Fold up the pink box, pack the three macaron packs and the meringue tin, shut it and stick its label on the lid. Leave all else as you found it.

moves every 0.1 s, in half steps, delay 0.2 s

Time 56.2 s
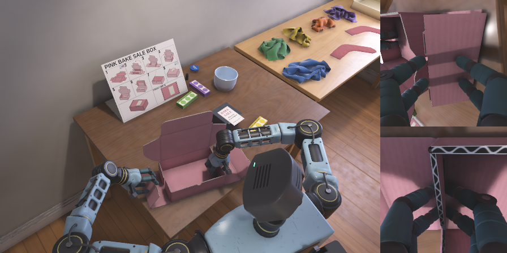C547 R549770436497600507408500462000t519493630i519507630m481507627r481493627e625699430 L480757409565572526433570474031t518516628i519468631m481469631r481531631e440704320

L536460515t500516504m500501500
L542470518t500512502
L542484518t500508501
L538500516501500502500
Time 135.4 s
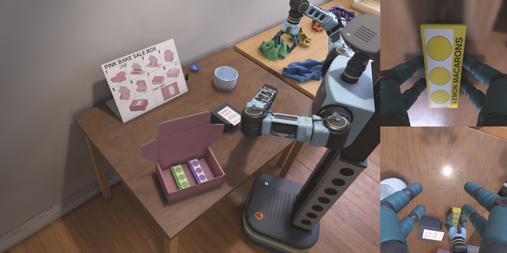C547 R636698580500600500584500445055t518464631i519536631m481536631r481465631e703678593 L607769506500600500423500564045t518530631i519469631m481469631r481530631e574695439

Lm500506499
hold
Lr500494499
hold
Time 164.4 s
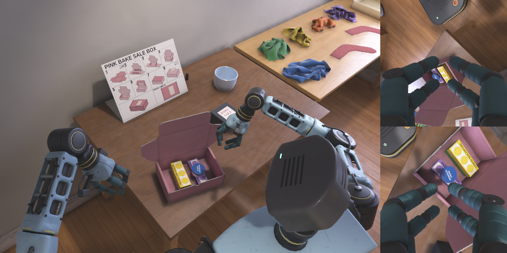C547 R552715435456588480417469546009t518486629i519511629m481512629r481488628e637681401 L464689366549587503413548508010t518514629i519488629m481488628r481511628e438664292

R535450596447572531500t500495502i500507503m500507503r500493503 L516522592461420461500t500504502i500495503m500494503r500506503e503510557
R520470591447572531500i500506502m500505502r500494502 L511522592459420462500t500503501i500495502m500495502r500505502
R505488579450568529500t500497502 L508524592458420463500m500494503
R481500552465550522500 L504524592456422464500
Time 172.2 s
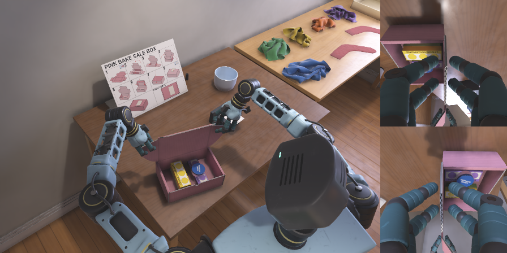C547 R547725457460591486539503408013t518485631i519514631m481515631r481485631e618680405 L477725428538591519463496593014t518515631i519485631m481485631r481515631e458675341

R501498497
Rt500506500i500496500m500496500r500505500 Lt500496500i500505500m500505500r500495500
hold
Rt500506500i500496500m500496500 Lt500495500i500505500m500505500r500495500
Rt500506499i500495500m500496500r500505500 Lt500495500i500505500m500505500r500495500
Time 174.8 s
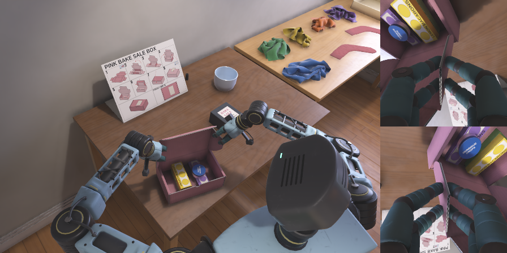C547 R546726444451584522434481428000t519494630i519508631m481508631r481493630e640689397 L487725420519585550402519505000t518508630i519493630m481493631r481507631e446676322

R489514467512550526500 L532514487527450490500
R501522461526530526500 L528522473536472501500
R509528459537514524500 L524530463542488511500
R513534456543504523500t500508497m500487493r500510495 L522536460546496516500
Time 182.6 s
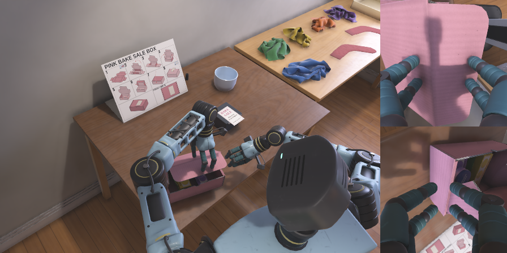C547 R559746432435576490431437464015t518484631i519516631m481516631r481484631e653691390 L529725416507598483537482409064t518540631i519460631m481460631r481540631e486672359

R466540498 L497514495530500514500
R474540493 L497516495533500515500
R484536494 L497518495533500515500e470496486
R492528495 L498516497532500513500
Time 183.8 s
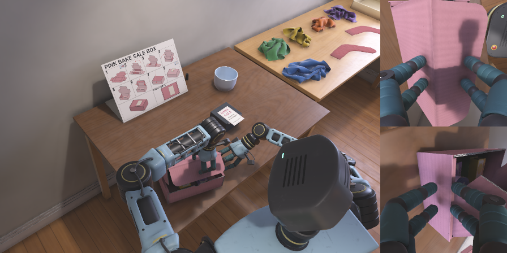C547 R552755433434570473435429473017t518484631i519518631m481517631r481484631e639698393 L528730416495599513537514408048t519534630i519469631m481469631r481534631e477672355

Ri500496499 L496506505503500501500i500502500m500502500r500495500
L494514513504500502500i500501500m500501500r500497500
L491522523507500503500t500500501r500497500
Ri500496499 L488528526504500502500i500499500m500499500r500497500
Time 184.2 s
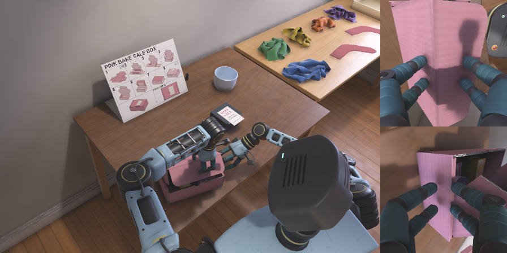C547 R552755433434570474435429473017t518484631i519518631m481517631r481484631e639698393 L528730416494599514537515409046t519533631i519471631m481471631r481533631e477673355

Rm500498500 L486530530500500500500
Ri500495499 L486530530493500497500t500499500r500497500
L488530526492500495500
Rm500497501 L491530520496500498500
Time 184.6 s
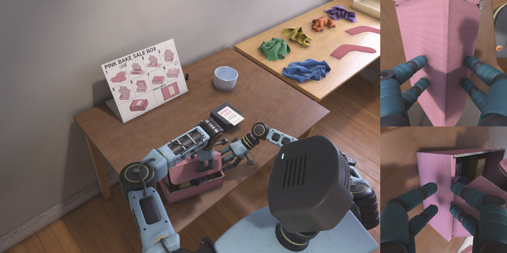C547 R552755433434570474435429473017t518484631i519517631m481517631r481484631e639698393 L527734421494599514537515408048t518534631i519470631m481470631r481534631e479674356

L496532505510500505500i500499500m500499500
L503532486529500512500
Ri500495500 L509532469542500518500
L513532461548500519500
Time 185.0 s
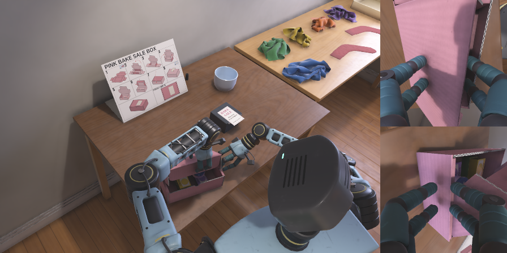C547 R552754433434570474435429473016t518484631i519517631m481516632r481484631e639698393 L526739423492598517537519409050t518535631i519469631m481469631r481534631e480676356

Rm500497499 L513530464535502514500e478506488
Ri500494499 L511528472508502502500
L506524480477500491500
L505518482451500479500
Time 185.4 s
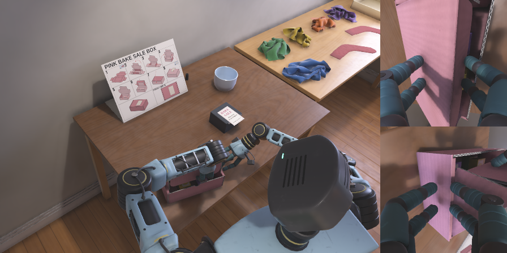C547 R552754433434570474435429473016t518484631i519516632m481516632r481484631e640698393 L528744418485592537534540415054t518535631i519464631m481464631r481534631e476678353

Ri500495498 L505510485450500477500
L504506491465500482500
Rm500497499
L501502494t500506500i500497500m500497500r500507500
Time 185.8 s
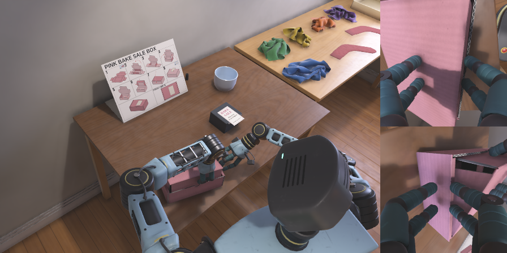C547 R552754433434570473435429473016t518484631i519516631m481516631r481484631e640698393 L529746415494599515537516409055t518534631i519463631m481463631r481533631e478679354

Ri500495499 Li500496500m500496500r500509500
Li500495500m500496500r500508500
Lr500504500
Lm500498500r500501500
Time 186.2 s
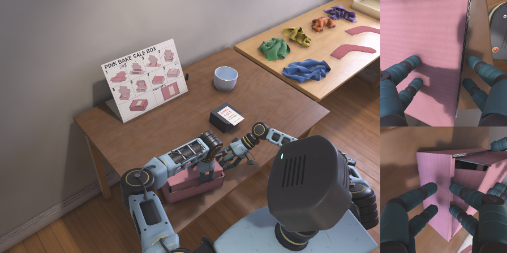C547 R552754433434570473435429473015t518484631i519516631m481516631r481484631e640698393 L529746415495599512537513408063t518539631i519460631m481460631r481540631e478680354

R499500498500500500500 L497500499500500500500
Lm500499500
Rm500498500
Ri500496499 L499500498
Ri500497499
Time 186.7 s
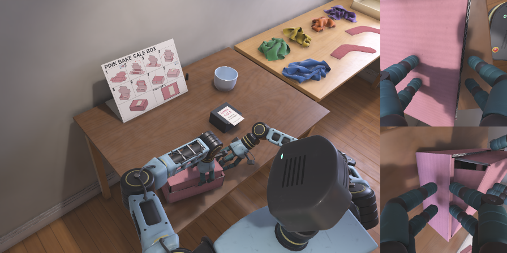C547 R552754433433570473436428474014t518484631i519515631m481515631r481484631e640698393 L529746415495599512537513408065t518540631i519459631m481459631r481541631e478680354

R499504498m500499500 Li500501500
R497508499501500497500 L496502498m500501500
R497512499501500494500 L493504497497500499500
R497512499i500497500
Ri500497500m500499500
hold
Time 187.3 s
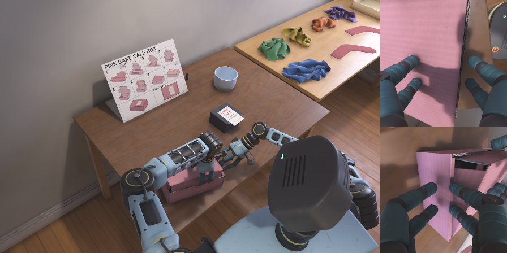C547 R552754433434570473435429473015t518484631i519516631m481516631r481484631e639698393 L529746415495599512537512408065t518540631i519459631m481459631r481541631e478680354

Li500502500
hold
Rt500496500i500500499m500501500r500497500
R496510500i500501499m500502500r500496500
Ri500501499m500503500 Lm500502501
R501500502i500501500r500498500
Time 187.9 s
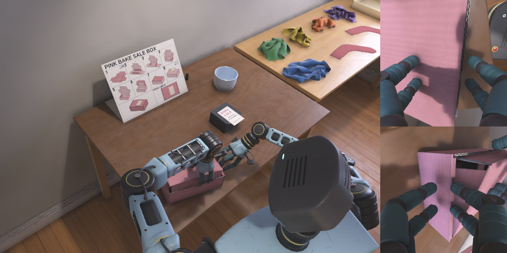C547 R552755433434571473435429473020t518482631i519518631m481518631r481482631e639698393 L529746415495599511537512408064t518540631i519459631m481459631r481541631e478680354

R508488505m500502500 Li500502501
R518466510 Lm500502500
R530442514 L499502498499500498500
R538432519512494497500i500501500 L500506496483500492500i500502500
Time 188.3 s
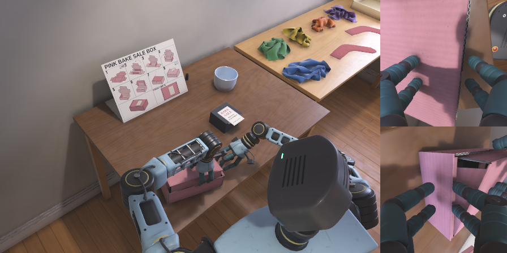C547 R553753434435571473434430473023t518480631i519519631m481520631r481480631e640697393 L528746415495599511537512408063t518540631i519460631m481460631r481541631e478680354

R541436524527486495500 L500516496462500484500i500501500
R539454532549474488500m500499500 L500520496458500482500
R536472539568464483500 L500520496464500485500
R536486541580458480500 L500514496479500490500i500502500m500499500
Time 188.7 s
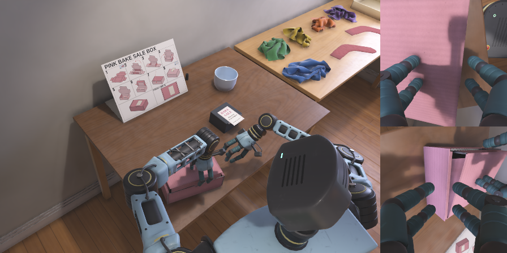C547 R560743438439576479434436460023t518480631i519520631m481521631r481480631e645692394 L528748415501600496538496407064t518540631i519460631m481461631r481541631e482681356

R536490541586454479500
R536492541588454478500 L501498494497500499500
R536494541588454478500e534474490 L500488496503500501500
R535496544586454479500 L496466505509500504500
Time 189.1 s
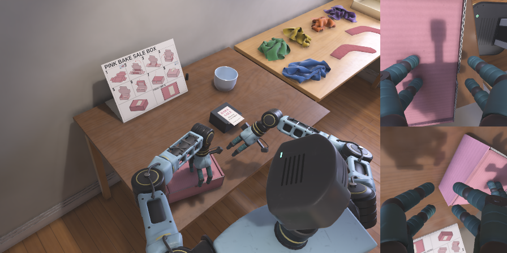C547 R567742446451587504443472422024t518480631i519520631m481520631r481480631e651687393 L528750414505599488537486408064t518540631i519460631m481460631r481541631e486682356

R537498543586452479500 L490444514516500506500i500499500
R536498541587452480500 L472434508520500509500
R536498541589452479500 L450436496520500509500
R536498541589454479500 L422452471519500507500e414472462
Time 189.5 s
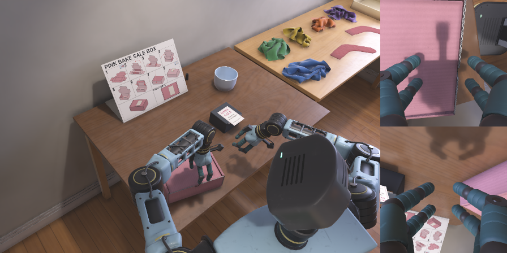C547 R573742455457583535467522408024t518480631i519520631m481520631r481480631e657684390 L527742416502600495538494408063t518540631i519461631m481460631r481541631e482679356

R537498543589454479500 L399466445513500506500e396478440
R537500543589454479500 L386478428510500505500e390484423
R539500544589454479500 L380482420509500504500e394488411
R539500544589454479500 L379484418508500505500e402486401
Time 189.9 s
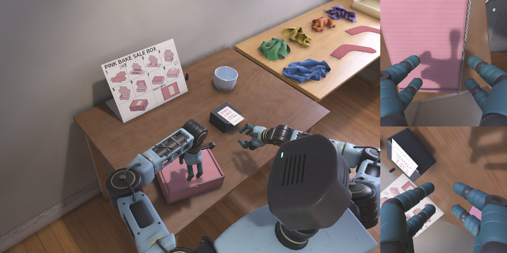C547 R579741463454564561496567426024t518480631i519520631m481520631r481480631e663684384 L512736410499600505538505407063t518540631i519460631m481460631r481541631e466675347

R537500543586454479500 L379484418508500505500e411482393
R531506530563466484500 L379484418508500505500
R523508514536480489500 L380484420508500505500
L411488438
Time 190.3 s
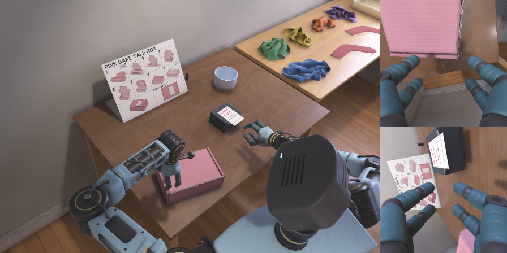C547 R585740471442538572520592467024t518480631i519520631m481520631r481480631e665691379 L492733398496599511537511408063t518540631i519460631m481460631r481541631e449672330

L448494462
hold
hold
hold
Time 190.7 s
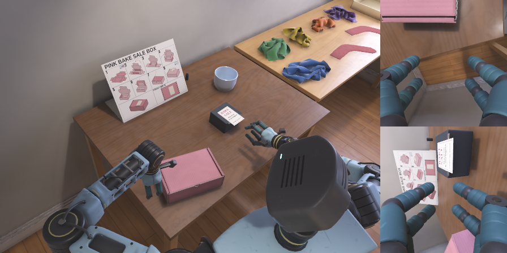C547 R586741471440535572523594474024t518480631i519520631m481520631r481480631e665694377 L481731390495599513537514408063t518540631i519460631m481460631r481541631e443671318

L501500497500500500500
B501497501
B506488506
B514474512
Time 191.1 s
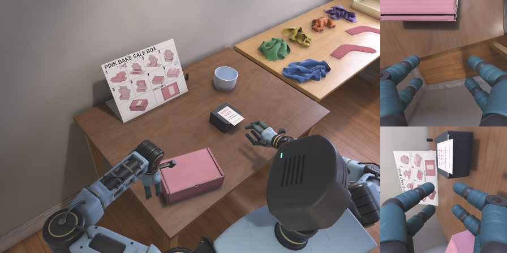C547 R586741471440535572523594474024t518480631i519520631m481520631r481480631e665694377 L481732390495599513537514408063t518540631i519460631m481460631r481541631e443671318

B519465517
B519464517
B514473512
B506488505
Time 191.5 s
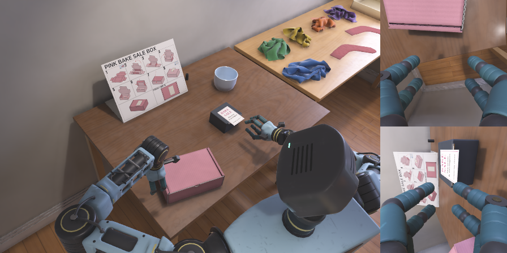C547 R588742484437535570524594474024t518480631i519520631m481520631r481480631e671694393 L487732399494599512541513410063t518540631i519460631m481460631r481541631e452671325

hold
hold
hold
hold
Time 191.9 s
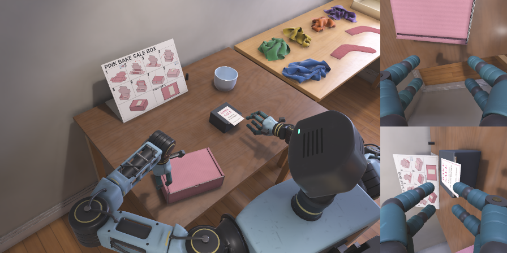C547 R588740485437535569524594475024t518480631i519520631m481520631r481480631e673694396 L487731399495599513542514410063t518540631i519460631m481460631r481541631e454671325

hold
hold
hold
hold
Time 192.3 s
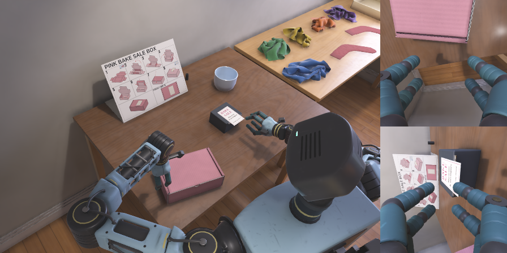C547 R589741487437535569524594475024t518480631i519520631m481520631r481480631e672694396 L488732400494599512542513410063t518540631i519460631m481460631r481541631e454671326

L498498497
hold
hold
hold
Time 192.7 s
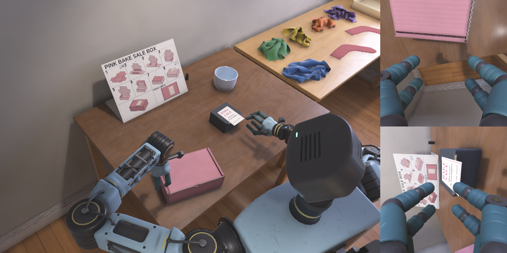C547 R589741486437535569524594475024t518480631i519520631m481520631r481480631e672694396 L488731400494599512542514410063t518540631i519460631m481460631r481541631e454671326

R492522510 Lt500495500i500505500m500505500r500495500
R482544521
R475560532501500502500
R472560534 Lt500495500i500505500m500505500r500495500
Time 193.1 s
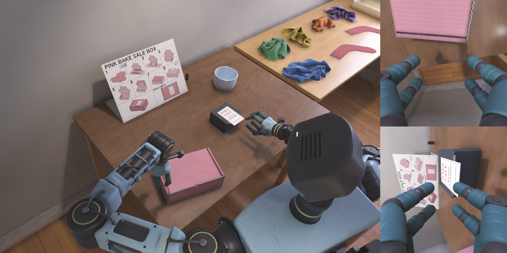C547 R588744488437535569524594475024t518480631i519520631m481520631r481480631e670696397 L488731400494599512542514410057t518537631i519463631m481463631r481538631e454671326

R473548532 Lt500495500i500505500m500505500r500495500
R472532530 Lt500495500i500505500m500505500r500495500
R470520528 Lt500495500i500505500m500505500r500495500
R472514527 Lt500495500i500506500m500505500r500495500
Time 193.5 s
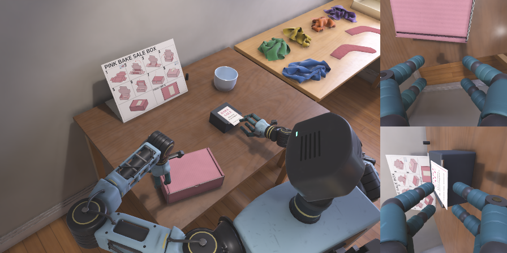C547 R583753494436534569523594475024t518480631i519520631m481520631r481480631e660704399 L488731400494599512542514410047t518531631i519468631m481468631r481533631e454671326

R481508519 Lt500494500i500506500m500505500r500495500
Lt500494500i500506500m500506500r500494500
Lt500494500i500506500m500506500r500494500
R499498498 Lt500494500i500506500m500506500r500494500
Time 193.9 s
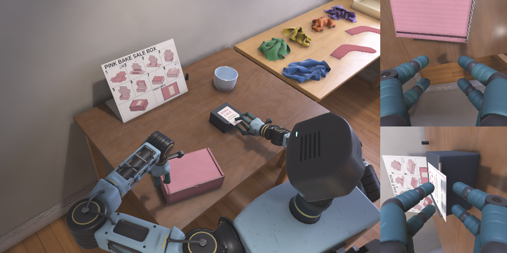C547 R579755498436534569523594475024t518480631i519520631m481520631r481480631e655705402 L488731400494599512542514410034t518525631i519474632m481473631r481527631e454671326

Lt500494500i500506500m500506500r500494500
Lt500494500i500506500m500506500r500494500
R501498497 Lt500494500i500506500m500506500r500494500
Lt500494500i500506500m500506500r500494500
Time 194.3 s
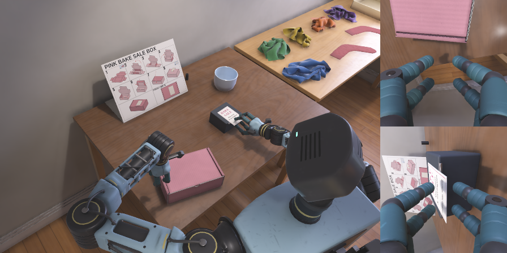C547 R579755498436534569523594475024t518480631i519520631m481520631r481480631e654705402 L488731400494599512542514410021t518517631i519481631m481480631r481521631e454671326

L499500498t500494500i500506500m500506500r500494500
Li500506500m500506500r500494500
Lm500505500r500494500
Lt500496498i500507497m500507497r500493497
